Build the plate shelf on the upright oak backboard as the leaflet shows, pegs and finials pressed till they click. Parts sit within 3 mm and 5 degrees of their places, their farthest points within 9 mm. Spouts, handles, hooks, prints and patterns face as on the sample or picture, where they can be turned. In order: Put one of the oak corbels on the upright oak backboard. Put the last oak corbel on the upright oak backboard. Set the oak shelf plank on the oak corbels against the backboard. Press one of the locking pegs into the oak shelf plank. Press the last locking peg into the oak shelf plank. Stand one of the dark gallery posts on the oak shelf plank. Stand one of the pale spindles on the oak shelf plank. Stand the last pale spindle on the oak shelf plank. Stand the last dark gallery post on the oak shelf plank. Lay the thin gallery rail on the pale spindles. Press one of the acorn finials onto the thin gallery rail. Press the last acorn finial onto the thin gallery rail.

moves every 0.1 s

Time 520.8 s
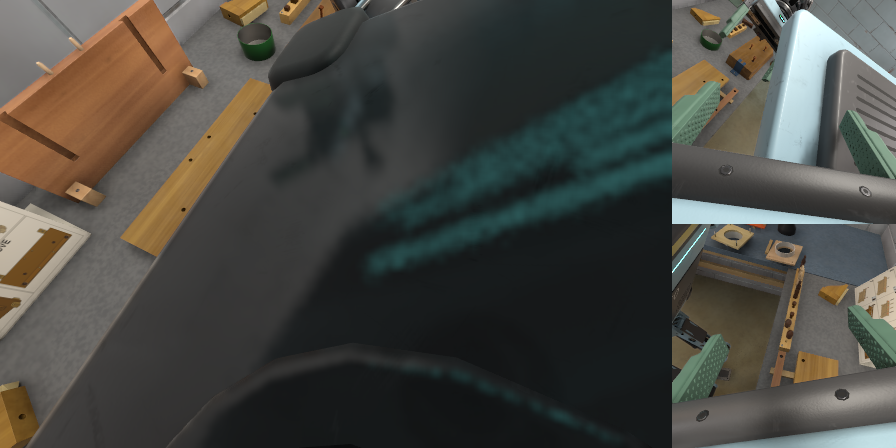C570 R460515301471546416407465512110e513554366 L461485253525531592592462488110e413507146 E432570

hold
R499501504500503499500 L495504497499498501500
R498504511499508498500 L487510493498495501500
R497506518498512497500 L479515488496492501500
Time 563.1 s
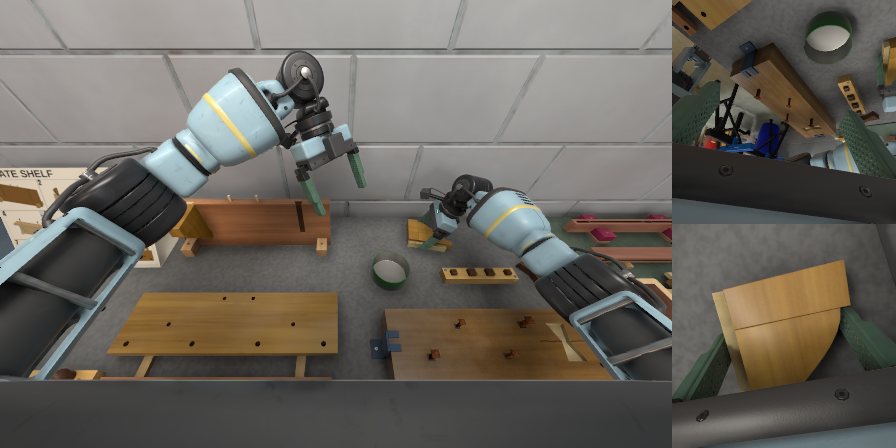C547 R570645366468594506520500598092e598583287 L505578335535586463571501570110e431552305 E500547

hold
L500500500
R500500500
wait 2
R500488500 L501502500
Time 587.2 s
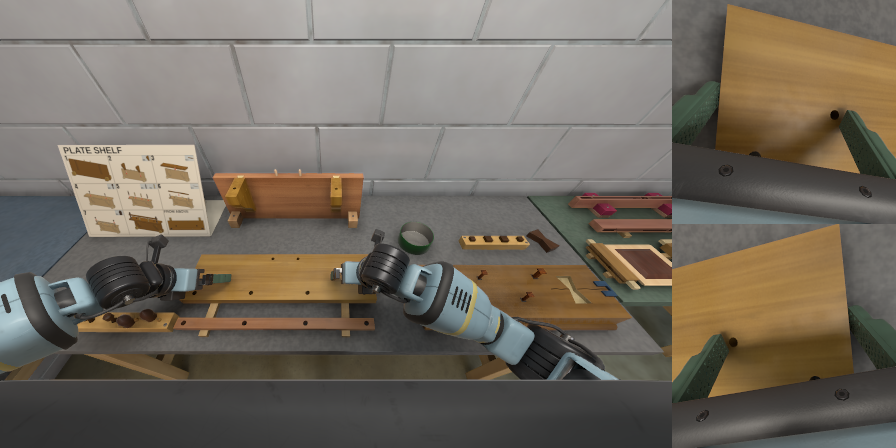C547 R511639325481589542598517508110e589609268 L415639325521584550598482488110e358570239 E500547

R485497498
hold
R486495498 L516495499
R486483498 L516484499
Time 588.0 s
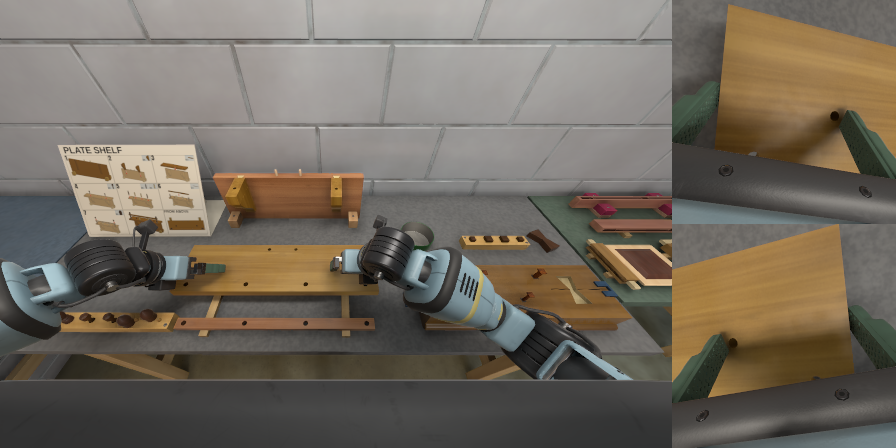C547 R511626326481589542598517508110e588605274 L415626326520584550598483489110e357565239 E500547

R486451505e498472528 L517453507
R486449506e499467529 L517451508
R485449507e499463528 L517451508
R486450509e499463525 L517452509
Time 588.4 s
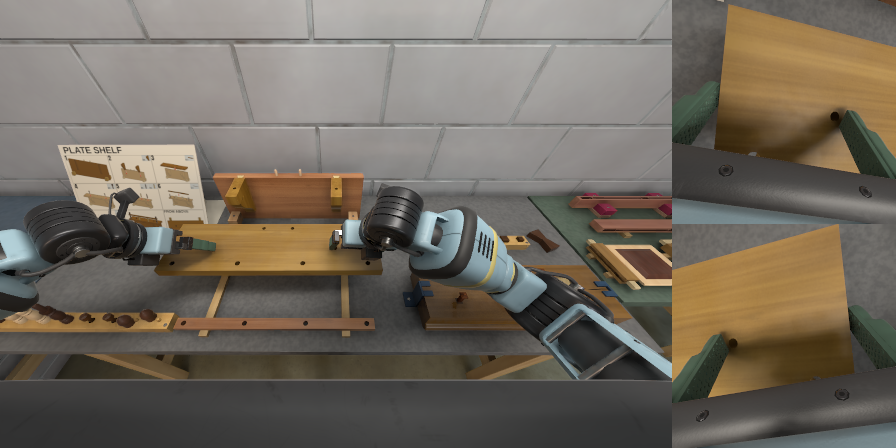C547 R511610329482589542598517507110e589591286 L415610329520584550598484489110e357561241 E500547

R486453511e495470520 L518455512
R486461516501496506500 L518462518501505494500
R486467522 L517469525
R485475530 L517477532
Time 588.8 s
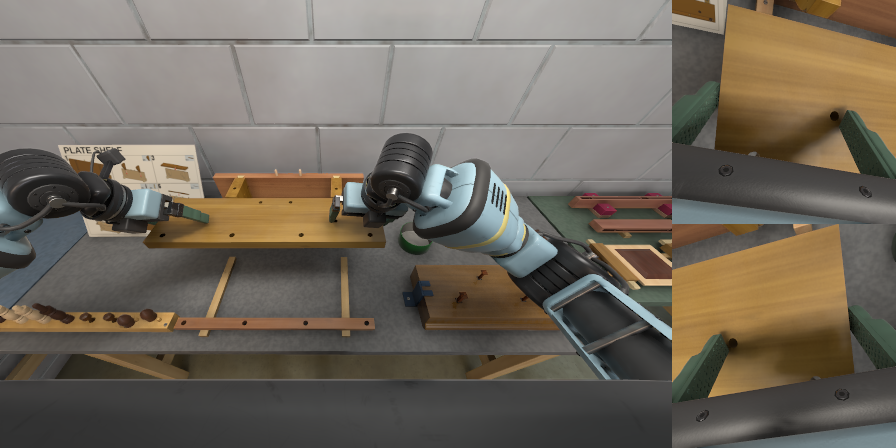C547 R512593338482589542598517508110e587579293 L415592338520585550598483489110e359562250 E500547

R486482535 L517483537
R486487538 L518489540
R486489539 L518492542
R485492538 L517494540
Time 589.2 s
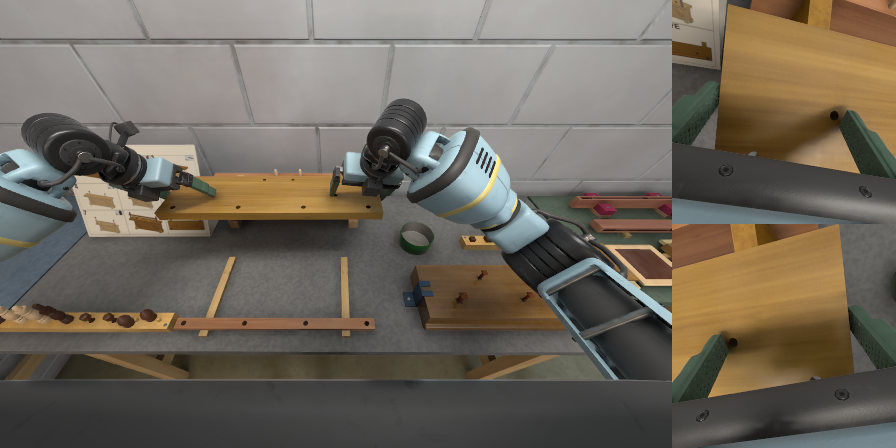C547 R512589352482589542598517508110e583573297 L415589352520585549598483489110e368567264 E500547

R485494535 L517496538
R485497533 L517498537
R485498532501497506500 L517499535
R485498527 L517499530502504495500
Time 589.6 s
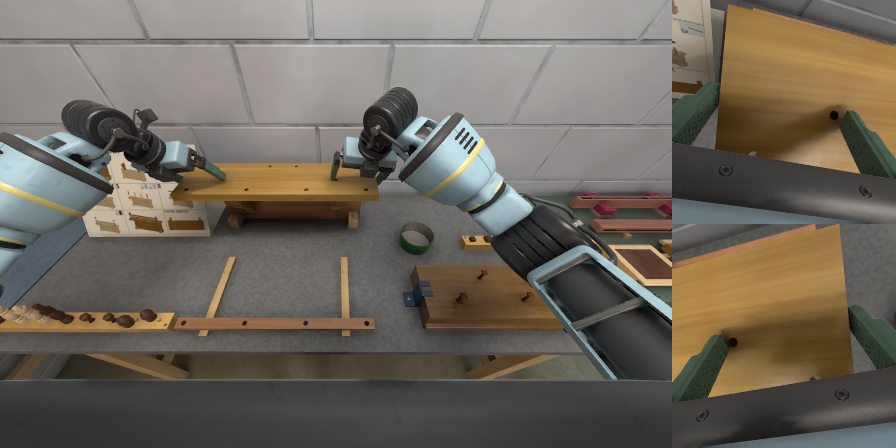C547 R512590371481589542598517508110e577569299 L416589370521585549598482489110e377567276 E500547

R484497521 L517499524
R484496510 L517497513
hold
hold
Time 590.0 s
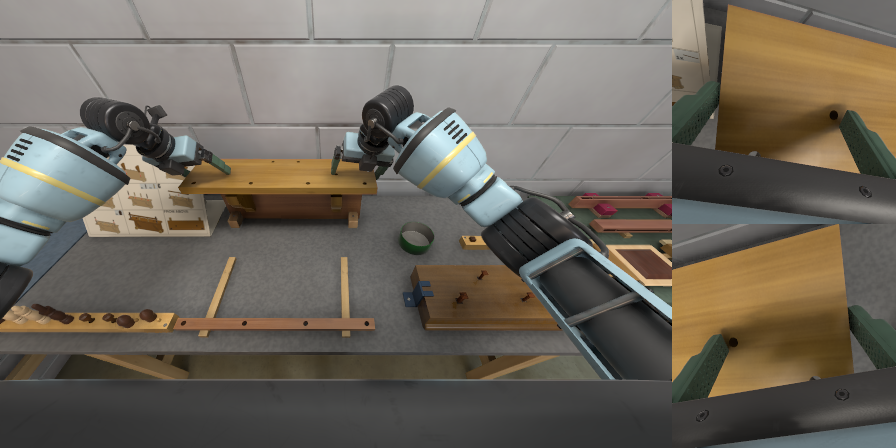C547 R513591377481589542598518507110e573567300 L416591377521584549598482489110e381567280 E500547

hold
hold
R484497498502497504500 L517500502503504495500
R484500498503497504500 L517504504503505495500
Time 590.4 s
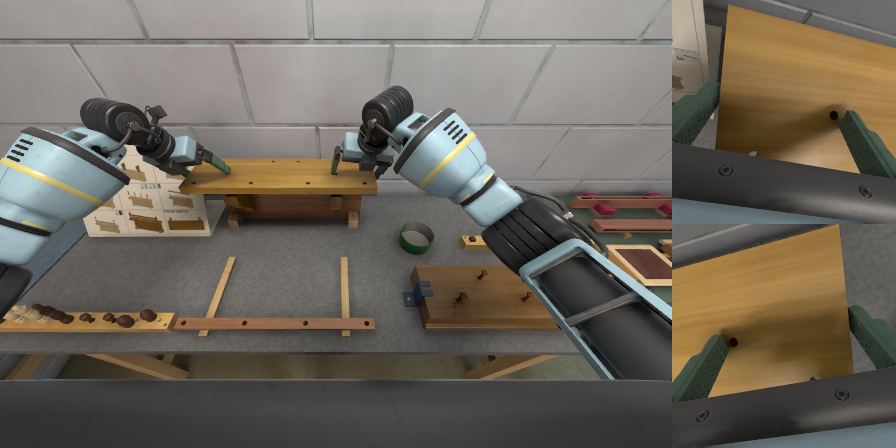C547 R513591377481589542598517507110e573567300 L416590377521584550598482489110e381568280 E500547

R484502497 L517506502503505495500
R484502497502497505500 L517504501
R484503496 L517504500
R484505497 L517507500
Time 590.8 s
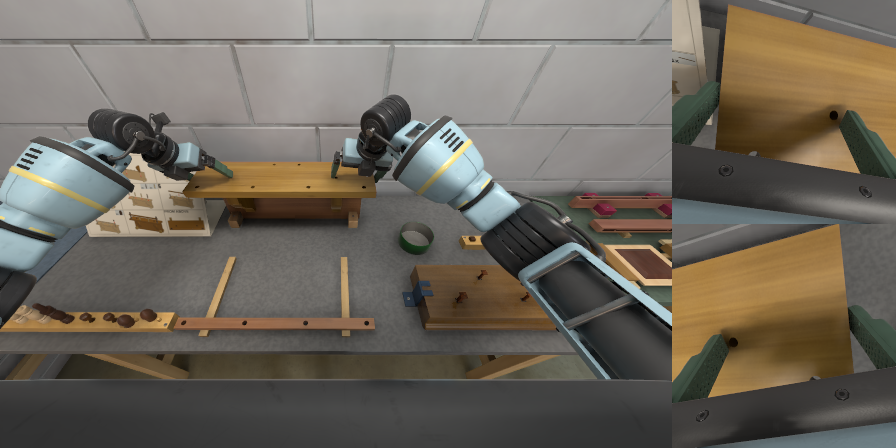C547 R513595378482588544598517507110e574569300 L416595378522583552598482488110e381570279 E500547

R484508497 L517510500
R484507497 L516509500
R484502497 L516504500
hold
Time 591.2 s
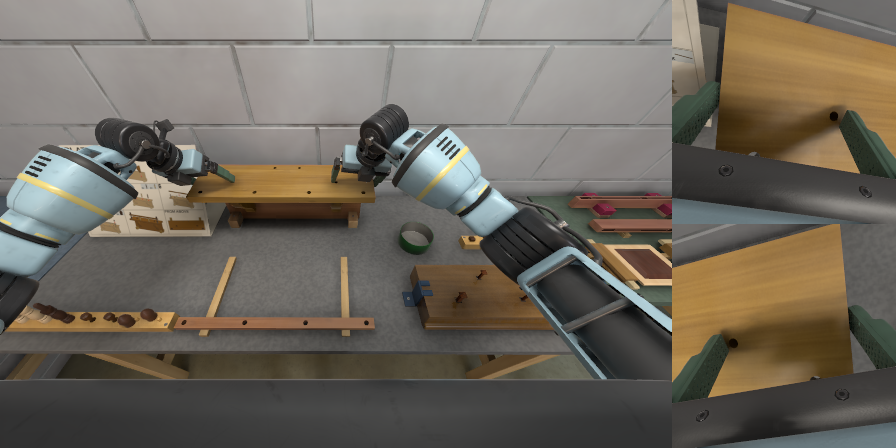C547 R513598378482588545598517508110e574570300 L416598379522582553598482487110e380571279 E500547

hold
R494498497 L506501500
R502493497 L498496500
R506478498 L497481500
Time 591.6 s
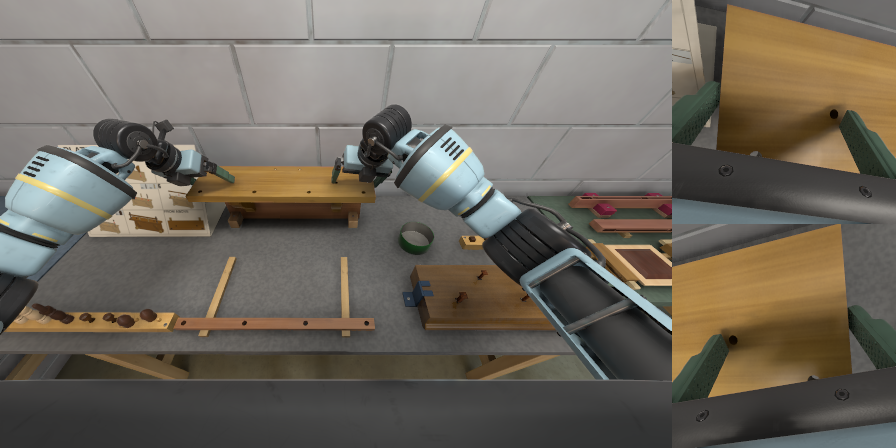C547 R513597377479587544598519510110e576571299 L416598378525582552597480485110e380571278 E500547

R509467497501499502500 L501467501501501498460
R518468491503500500500 L517470505502500501460
R531478484505501498500 L533482510503499503460
R542487479506502497500 L545491515504499505460
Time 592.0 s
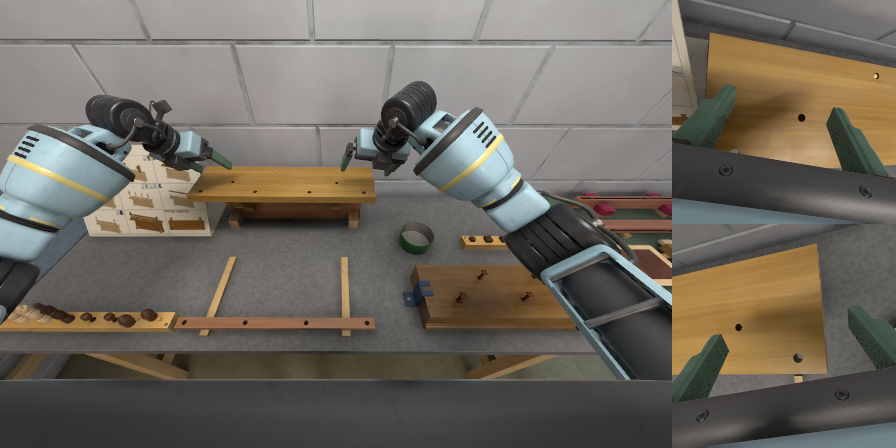C547 R521586373479585548598518510110e585568298 L422587381524581554597481485077e384567283 E500547

R547490476507501497500 L550493517505498506460
R548492474508501497500 L552496516505498506460
R548492474508501496500 L552496516505498506460
R548492474508502496500 L551497517505498506466
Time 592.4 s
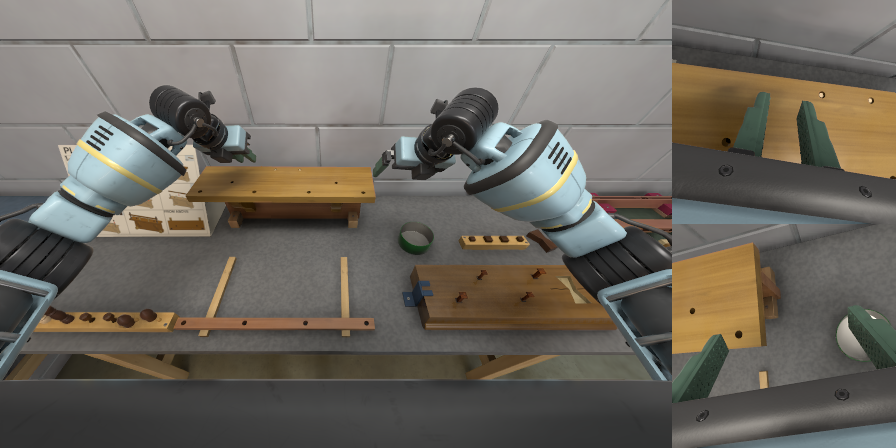C547 R538582364483581556599513510110e605571288 L441585387517579559598490486027e397566292 E500547

R549492474508502496500 L551498517505499506500
R549493474507501496500 L547502516505499505500
R548492474507501496500 L538507514504499504500
R547492474507501496500 L522515512502499502500
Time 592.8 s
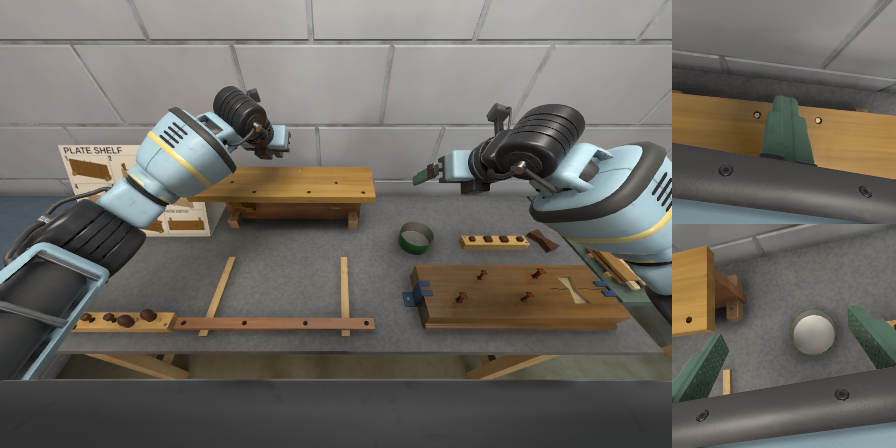C547 R561579351489574566599506509110e623570272 L463586394509575565599499487000e413565300 E500547

R546492475508501497500 L508520508
R540493478507501497500 L500516504
R531494482505501497500
R518497490
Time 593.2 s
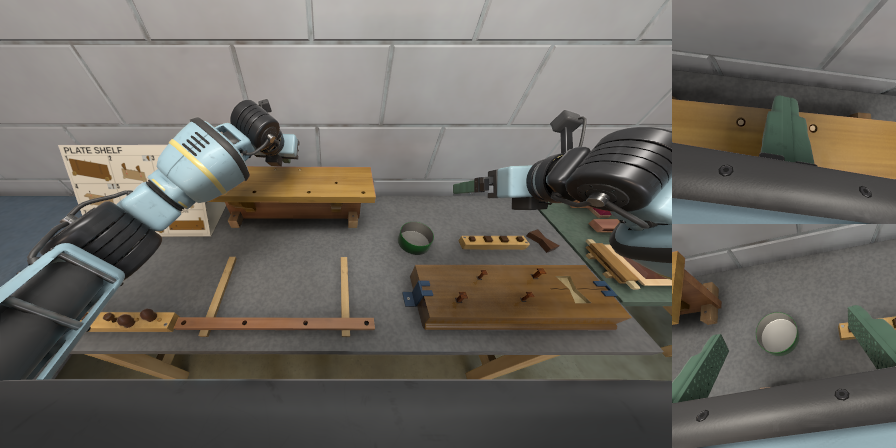C547 R578576341494567574600501508110e637564253 L466592396508575566599500488000e416567300 E500547

hold
R500500501500500500500
hold
R500500500
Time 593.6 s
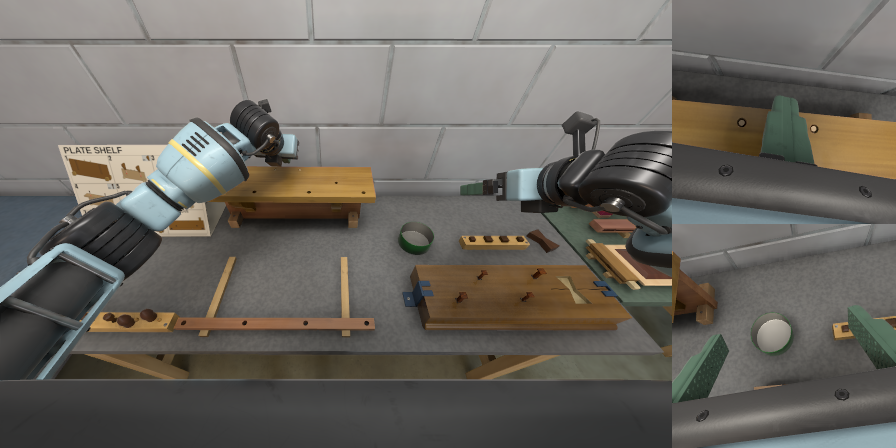C547 R580575340494567574600500508110e638563251 L466592396508575566599500488000e416567300 E500547

hold
hold
R500500500
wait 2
L500507500500500501500
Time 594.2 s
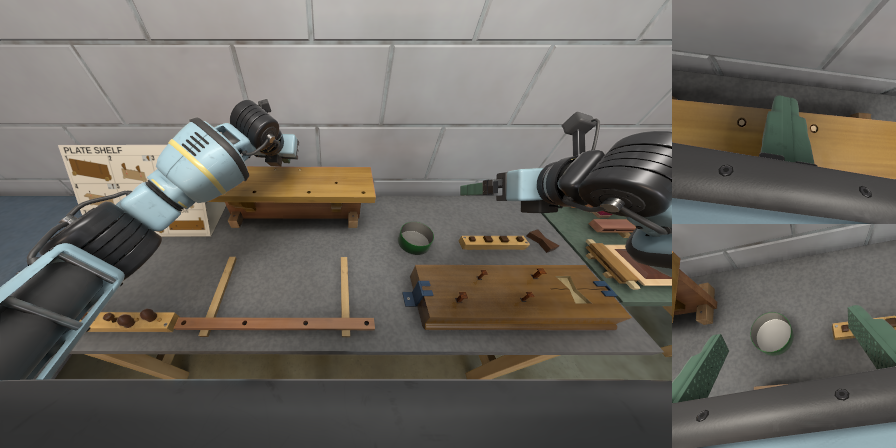C547 R580576340494567574600500508110e638563251 L466592396508575566599500488000e416567300 E500547

L500515501
L500520502499500500500
L500518502498500500500
L500521502497500501500
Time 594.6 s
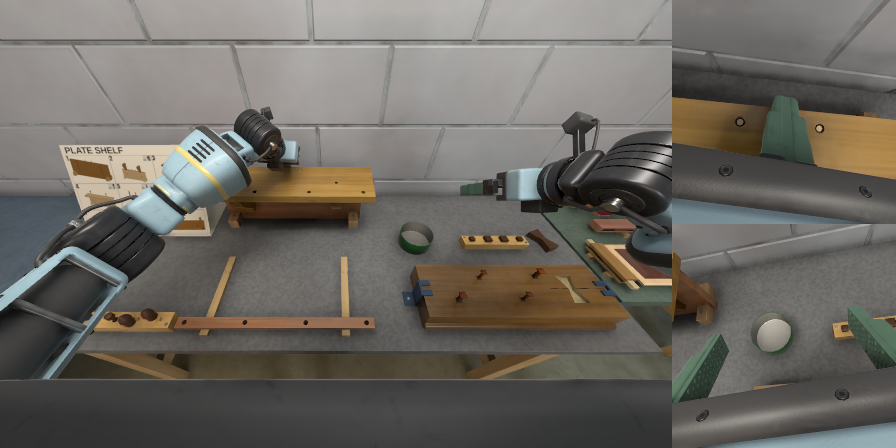C547 R580575340494567574600500508110e638563252 L466596397508575566599500488000e417569300 E500547

L500528503496500501500
L500529503
hold
hold
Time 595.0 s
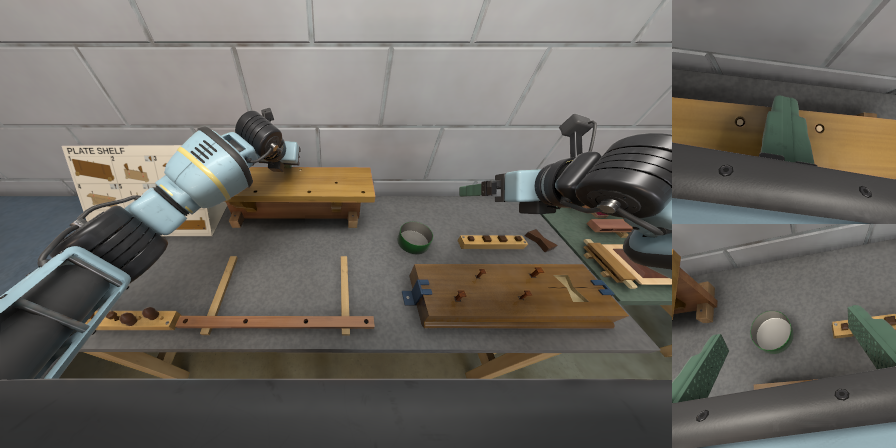C547 R580576341494567574600500508110e638564253 L466597399508574566599500488000e417569301 E500547

hold
L499517500
L499505497496500500500
L497490491498499500500
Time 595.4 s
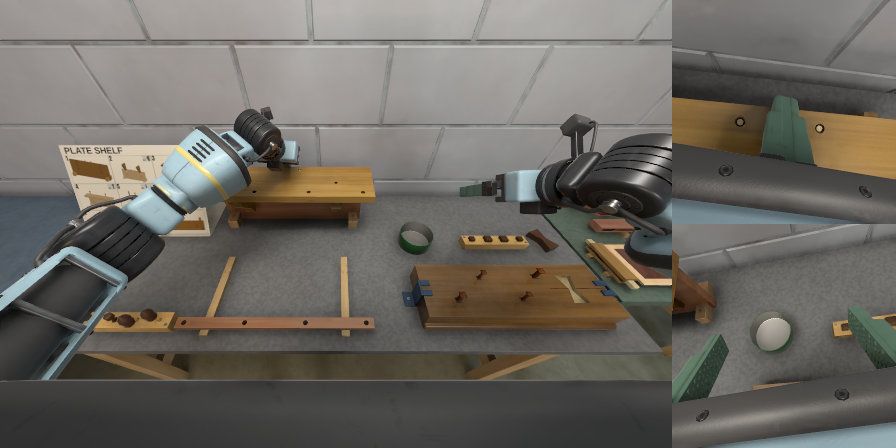C547 R580576340494567574600500508110e638564251 L465596396508575565599500488000e416568300 E500547

L494476483500498500533
L486469474501495500500
L478480467500491500500
L471495461499488500500
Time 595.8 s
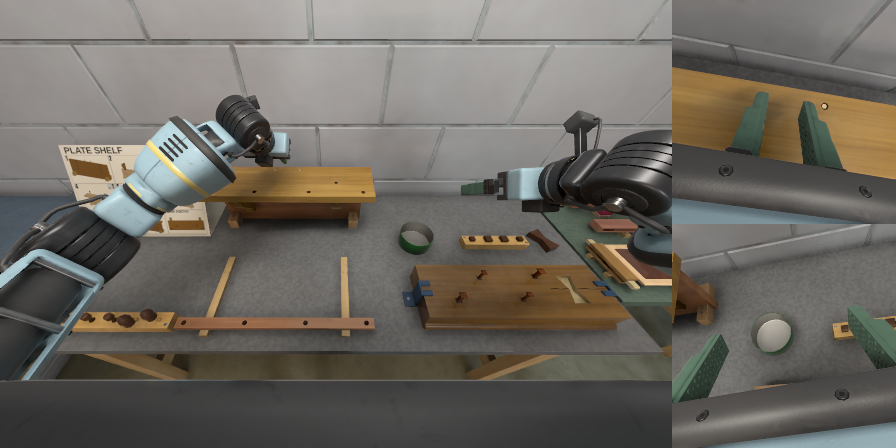C547 R580575340494567574600500508110e638563252 L460586387503575566600501496033e407567297 E500547

L468501458499487500500
L465502455499486500500
L465503454499485500500
L464505455499485500500
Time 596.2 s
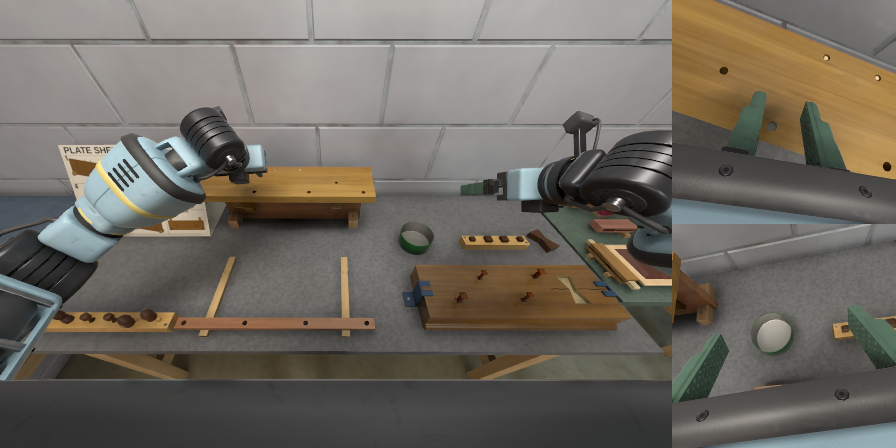C547 R580575340494567574600500508110e638563251 L445586368490575565599500516033e393571289 E500547

L462507457499485500500
L461509459499484500500e469496476
L460511460499483500500e469491475
L459513461499483500500e469488473
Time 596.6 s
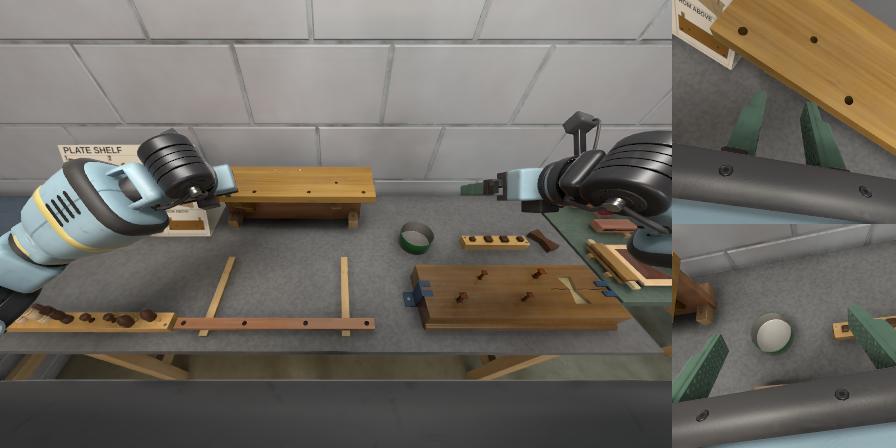C547 R580575340494567574600500508110e638563251 L429589350475575561593500538033e379570278 E500547

L458515461499482500500e471488471
L458516462498482499500e474492470
L458516462498482499500
L457517462499482500500
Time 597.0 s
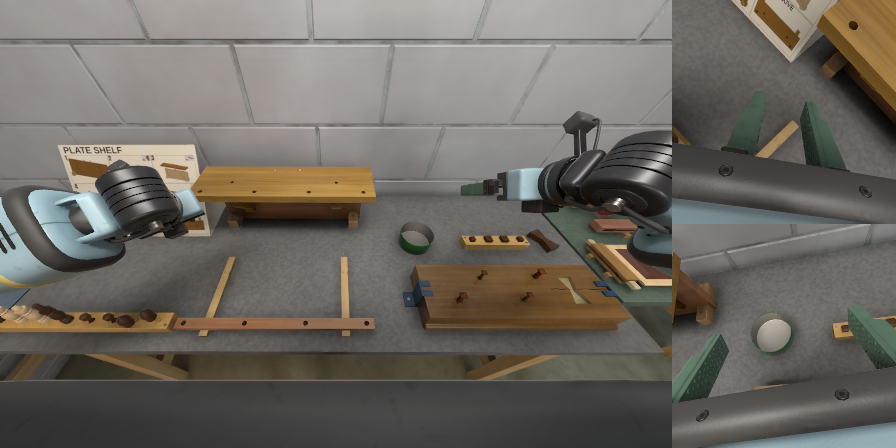C547 R580575340494567574600500508110e638563251 L411595334461576552580500560033e368566265 E500547

L458516463499482500500
L458516463499482500500
L459516463499483500500
L459516463499483500500
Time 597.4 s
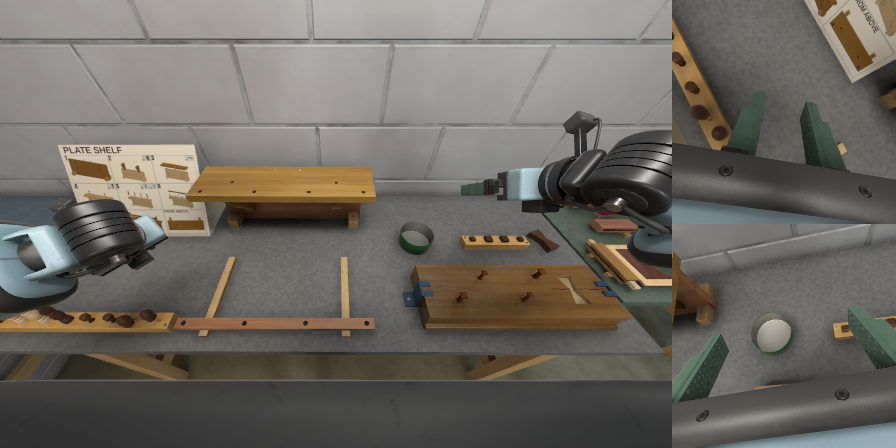C547 R580575340494567574600500508110e638563251 L393602318449577539561500579033e359562249 E500547

L459516463499482500500
L459516463499482500500
L461518464499484499500
L470526472500487499500
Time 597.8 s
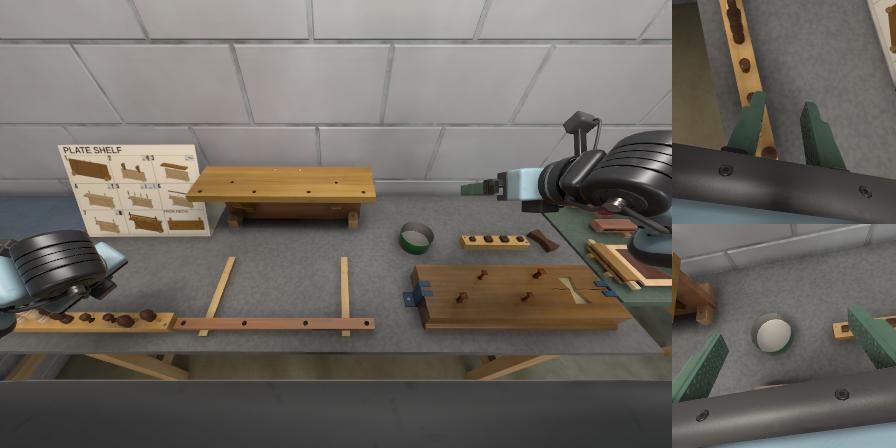C547 R580575340494567574600500508110e638563251 L375609302441577525539501592033e354553234 E500547

L480534481500491500500
L490537491
L497534498
L501522500
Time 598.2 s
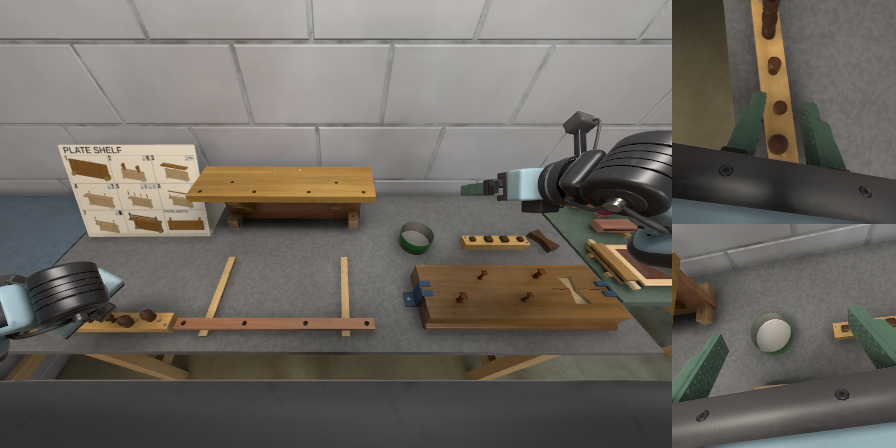C547 R580575340494567574600500508110e638563251 L369623297440577520532501595033e354554232 E500547

hold
L500500500500499500500
hold
hold
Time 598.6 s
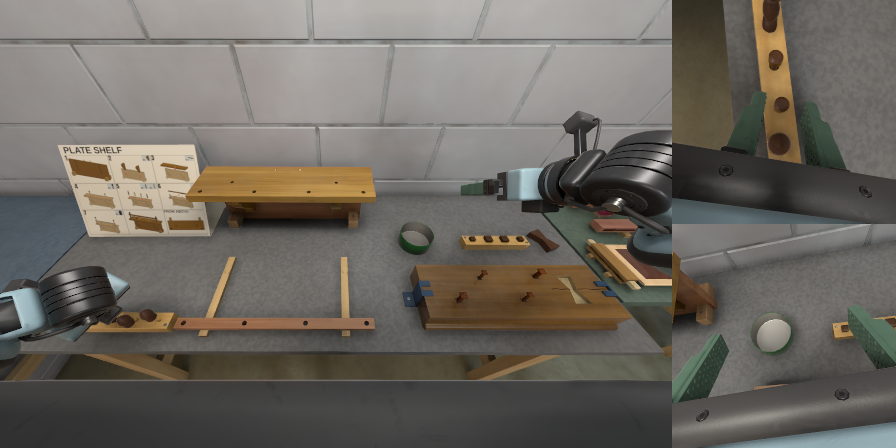C547 R580575340494567574600500508110e638563251 L370625297440577519531501595033e354555233 E500547

hold
hold
hold
L500500501
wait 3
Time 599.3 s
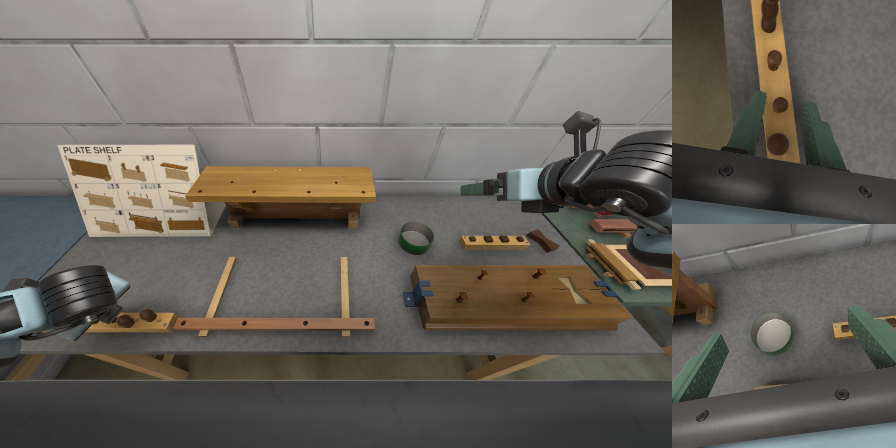C547 R580575340494567574600500508110e638563251 L369625298439577519531501595033e354556233 E500547

L496508501
L493515502
L493518502500500499500
L493516502
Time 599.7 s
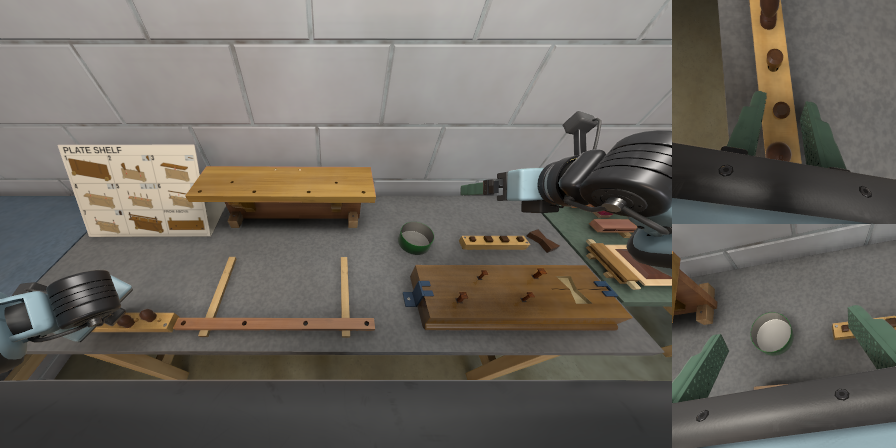C547 R580575340494567574600500508110e638563251 L367631298440578519531501595033e354557234 E500547

L494512502
L496508501
L498504500
hold
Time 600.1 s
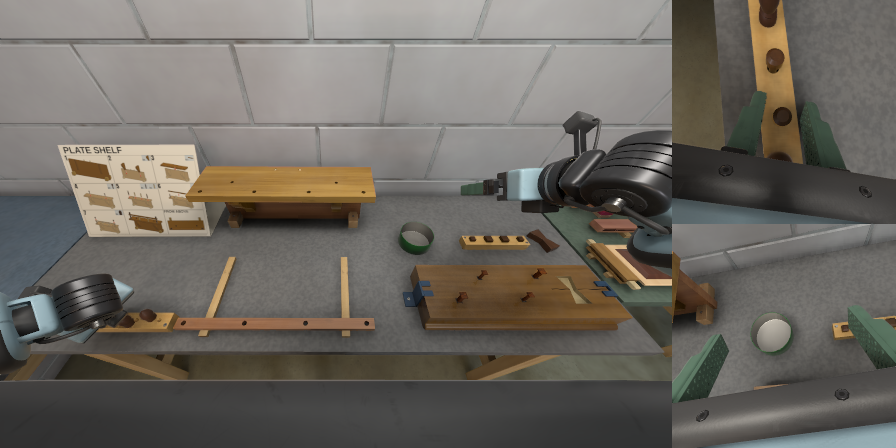C547 R580575340494567574600500508110e638563251 L365634299440578519531501595033e355558234 E500547

hold
L500500500500500500467
hold
hold
hold
